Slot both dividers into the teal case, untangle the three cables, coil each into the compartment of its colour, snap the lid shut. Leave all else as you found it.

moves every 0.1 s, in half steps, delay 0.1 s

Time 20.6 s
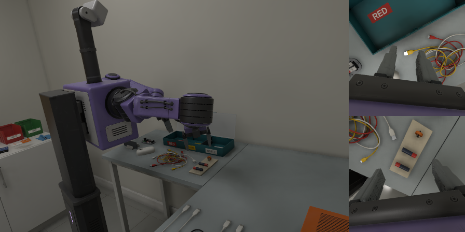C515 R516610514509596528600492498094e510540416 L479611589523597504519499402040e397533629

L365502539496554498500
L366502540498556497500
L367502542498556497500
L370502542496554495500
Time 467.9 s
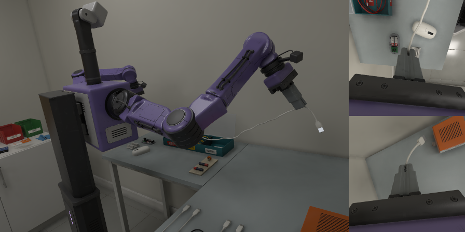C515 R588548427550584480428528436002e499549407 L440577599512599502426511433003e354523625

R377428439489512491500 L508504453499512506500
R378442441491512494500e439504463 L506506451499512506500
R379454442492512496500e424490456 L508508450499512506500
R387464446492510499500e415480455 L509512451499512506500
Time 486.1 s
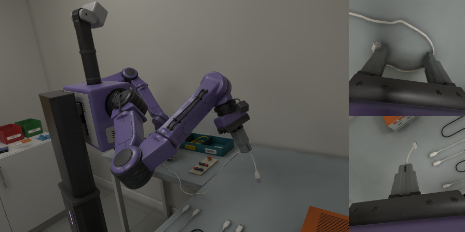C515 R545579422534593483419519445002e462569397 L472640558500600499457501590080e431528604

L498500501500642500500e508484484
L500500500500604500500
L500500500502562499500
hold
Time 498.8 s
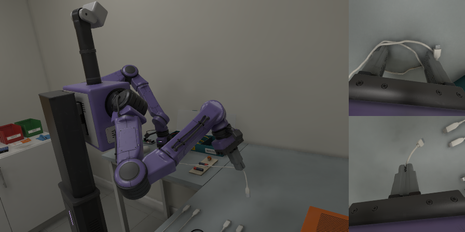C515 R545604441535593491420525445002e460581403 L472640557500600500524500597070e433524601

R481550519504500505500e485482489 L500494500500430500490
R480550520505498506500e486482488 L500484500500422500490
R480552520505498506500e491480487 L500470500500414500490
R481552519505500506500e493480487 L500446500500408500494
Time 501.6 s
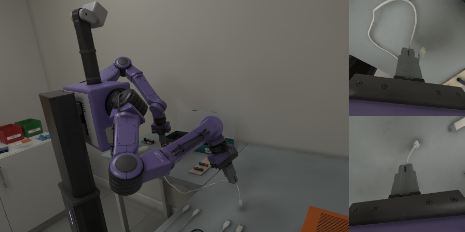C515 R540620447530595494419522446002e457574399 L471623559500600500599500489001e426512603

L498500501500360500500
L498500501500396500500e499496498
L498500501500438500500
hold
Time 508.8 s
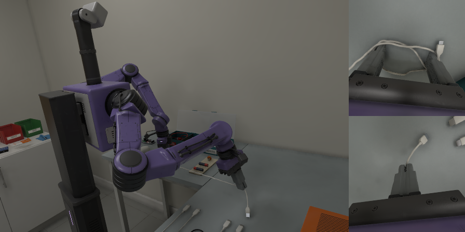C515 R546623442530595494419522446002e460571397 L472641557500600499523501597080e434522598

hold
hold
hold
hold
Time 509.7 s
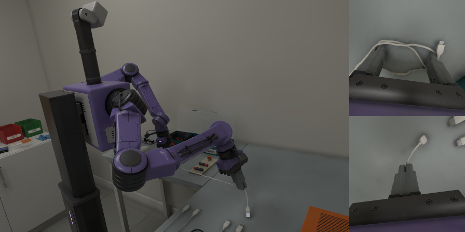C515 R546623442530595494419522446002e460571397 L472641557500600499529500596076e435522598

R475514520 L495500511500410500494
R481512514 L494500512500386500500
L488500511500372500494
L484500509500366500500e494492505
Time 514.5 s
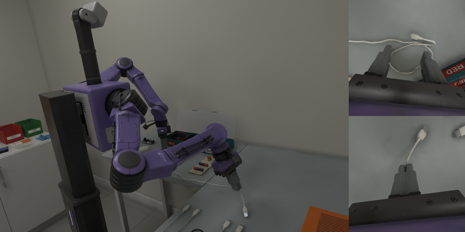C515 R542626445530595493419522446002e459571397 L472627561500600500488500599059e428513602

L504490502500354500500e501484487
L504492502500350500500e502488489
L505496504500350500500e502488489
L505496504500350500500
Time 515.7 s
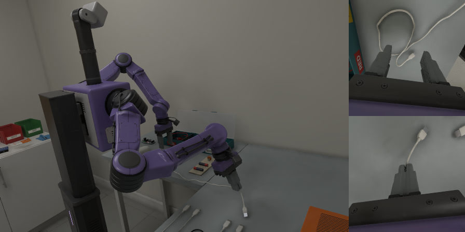C515 R542626445530595493419522446002e459571397 L474624562500600500440500420059e429507595

L504500502500350500500e508482470
L504502502500350500500
L505500504500350500500
L505502504500350500500e509482459
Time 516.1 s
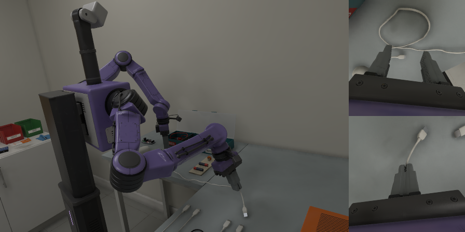C515 R542626445530595493419522446002e459571397 L475624563500600500515500401059e430504590

L507500503500350500500
L505500504500350500500
L506500501500350500500e506490468
L504500502502350499500e504494482
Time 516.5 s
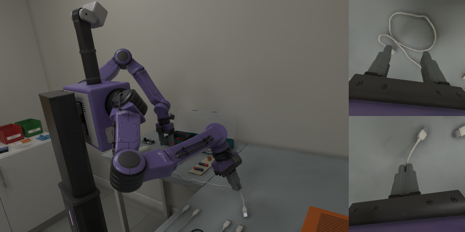C515 R542626445530595493419522446002e459571397 L476625563500600500582500442059e431502584

L504500502500350500500e501498492
L504498502500350500500e501498492
L505498504500350500500e501498492
L505496504500356500500
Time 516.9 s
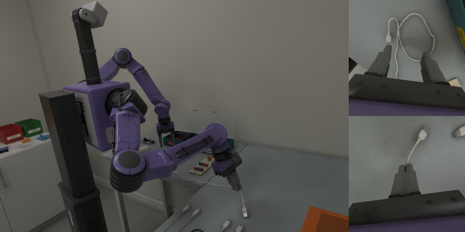C515 R542626445530595493419522446002e459571397 L477625563500600500598500519059e432501581

L504496502500394500500
L503498500500438500500
hold
hold
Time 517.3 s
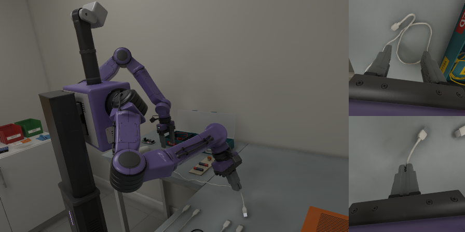C515 R542626445530595493419522446002e459571397 L477624564500600500568500573059e432500579

hold
hold
L509510489500512500491
L517522475500524500500
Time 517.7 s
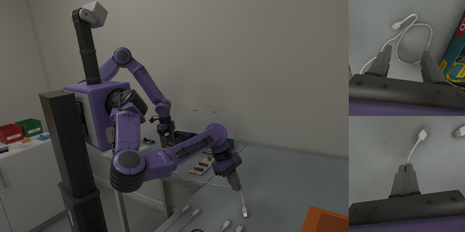C515 R542626445530595493419522446002e459571397 L477624564500600500565500576059e432500579

L524534465500536500500
L527540463500540500500e532548499
L522548469500534500500e529552506
L516556478500524500500e529556506
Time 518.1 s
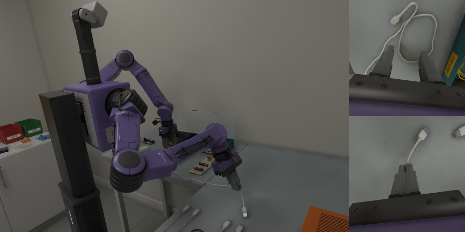C515 R542626445530595493419522446002e459571397 L480628559500600500576500565050e436505578

L509560489e527554500
L504560495e523550501
L500544497e515536504
hold
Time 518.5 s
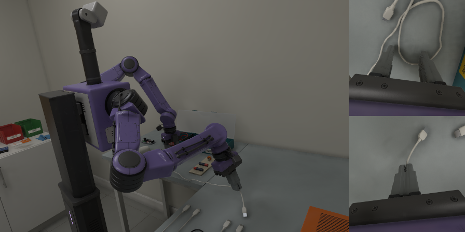C515 R542626445530595493419522446002e459571397 L482637557499600500582500557050e440513579

hold
hold
hold
L492500520500504500504
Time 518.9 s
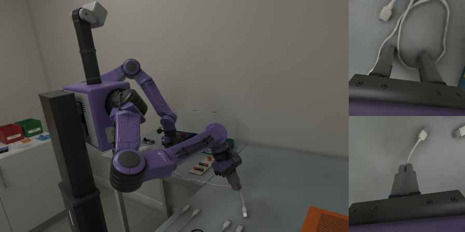C515 R542626445530595493419522446002e459571397 L482640557500600500583500556050e441516579

L485500541499510498508
L480500554499524498500
L477500556499540498506
L480500551502560499500
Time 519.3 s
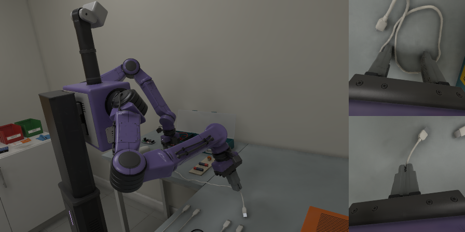C515 R542626445530595493419522446002e459571397 L481640561500600500585500553058e440515582

L485500543503576500508
L493500535501596502500
L498500528501606502500
L502500520500584500500
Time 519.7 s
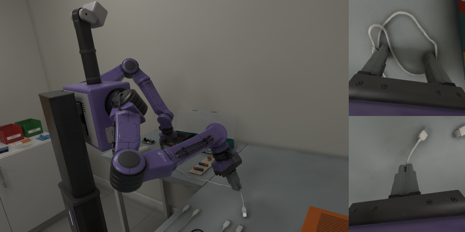C515 R542626445530595493419522446002e459571397 L478640568500600500598500518072e437516589

hold
hold
hold
hold
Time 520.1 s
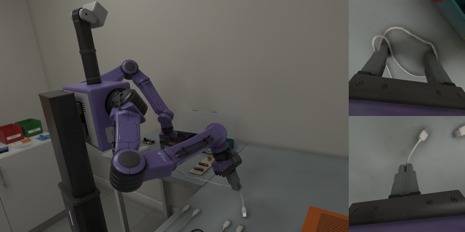C515 R542626445530595493419522446002e459571397 L479641571500600500598500483072e435517594

hold
L498500501500548500508e500504503
R497498502 L499500498500594500514
R489500513501500504500 L494500492500632500500
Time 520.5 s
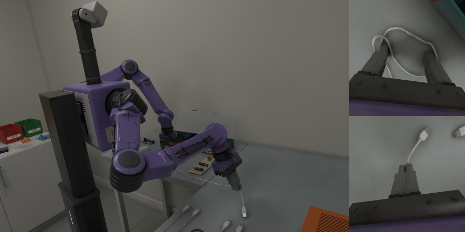C515 R542626445530595493419522446002e459571397 L479640571500600500597500478079e435517594

R479500522502500506500 L491500487500648500500
R474500532501500509500 L487500482501654502500e495508511
R469498535503500510500 L486500481501658502500e499506506
R467498536501500512500 L485500479500658500500e500504503
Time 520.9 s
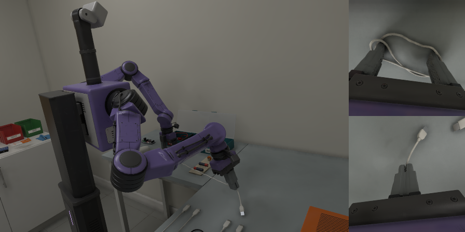C515 R540626447528596494418520446002e460571397 L478640569500600500558500418085e434519597

R465498537502500513500 L485500476500658500500
R465500540502500513500 L485500476500656500500
R465498540504500512500 L485500476500656500500
R465498540503500510500 L485500476500656500500e502502499
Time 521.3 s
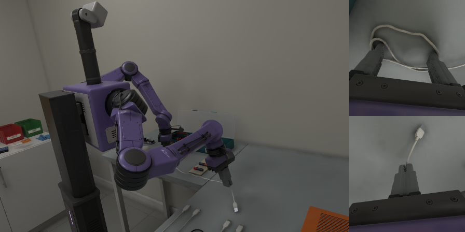C515 R535626453521598495417516446002e463570397 L476640565500600500477500403085e434520597

R467498539503500510500 L487500475500656500500e502502499
R467500539503500510500 L485500476500658500500e504500495
R467500539504500512500 L485500476500656500500e502500496
R465500537502500513500 L486500478500656500500e504500495
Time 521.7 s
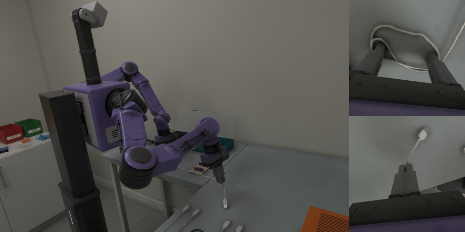C515 R530626460516599497416512446002e466570398 L473640562500600500413500451085e434520597

R465498537501500512500 L486500478500656500500e504500495
R467498536501500512500 L485500479501658502500e504500495
R467498536503500510500 L483502480501658502500e506500491
R470498537503500510500 L488502487501658502500e504500495
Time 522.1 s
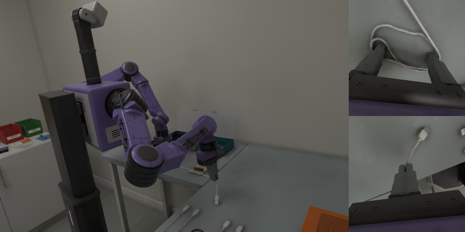C515 R524626466509600498416507446002e470569398 L472640558501600500405501532085e435520596

R468498538503500510500 L493500493501658502500e502500496
R468498538503500510500 L496500498500658500500
R467498536503500510500 L497500500500658500500
R476498528501500509500 L498500501500658500500
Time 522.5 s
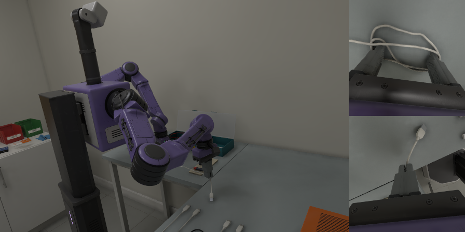C515 R519625472504600499416503447002e475569400 L470640556500600500460500592085e435520596

L500500500500650500500e500500500
L500500500500610500500
L498502504501566502500
L495502506
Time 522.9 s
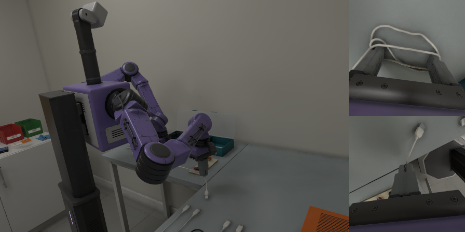C515 R515625476499600501416499446002e477570401 L471640555501600499536501593086e435520596

hold
hold
hold
L493504510503506500500
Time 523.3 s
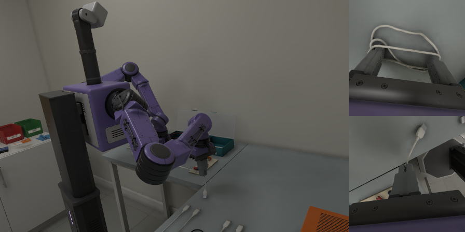C515 R515625476498600502416499446002e477570401 L471640555500600499546501589085e435521596

hold
hold
R506504501496500498500 L489504508503504500497
R499510508496500501500 L489504505503502500490
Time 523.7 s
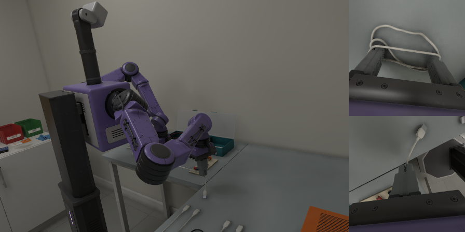C515 R515625476498600502416499446002e477570401 L471640555500600499546501589085e435521596

R495516516496500505500 L488502501503496500490
R488516521497500507500 L493500493501488502490
R490512517 L495498489500478500500
L497496485500472500495
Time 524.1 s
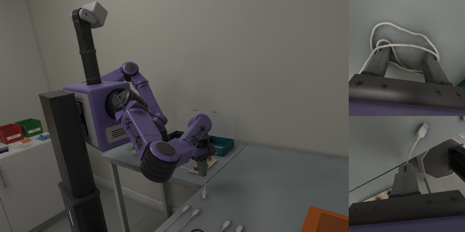C515 R514627478496600500416497446002e481569402 L470640555500600500544500590065e435520596

L497492485500472500500
L498484487500472500497
R498500501 L499470488500476500500
L501458492500478500500
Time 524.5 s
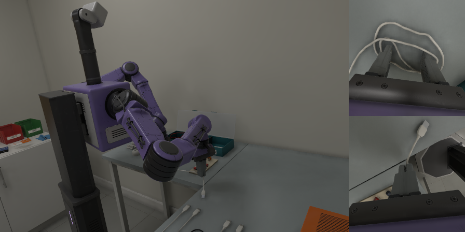C515 R513628479495600499416496446002e483569403 L469639553500600500530500595057e436520595

L501440494
L500430497500492500500e474452504
L500442500
hold
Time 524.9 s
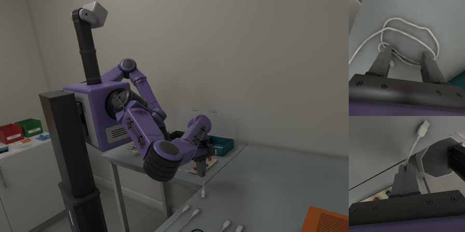C515 R513628479495600499416495446002e483570403 L469631552500600500521500598057e433514595

hold
hold
hold
hold
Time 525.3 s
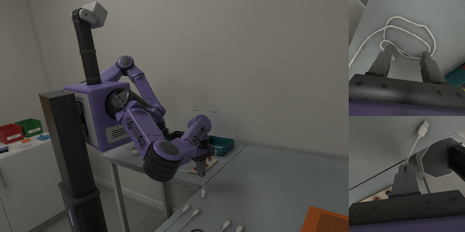C515 R513628479495600499416496446002e483570403 L469627552500600500521500598057e431511596

hold
hold
L498496501500456500493
L498492501500412500500
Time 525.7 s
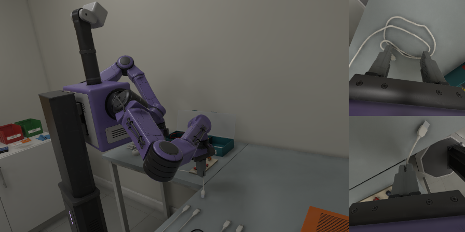C515 R513628479495600499416496446002e483570403 L469627552500600500521500598057e431511596

L498490501500376500500e496488495
L498490501500362500500e497484492
L498492501500356500500e497484490
L498492501500354500500e497484492
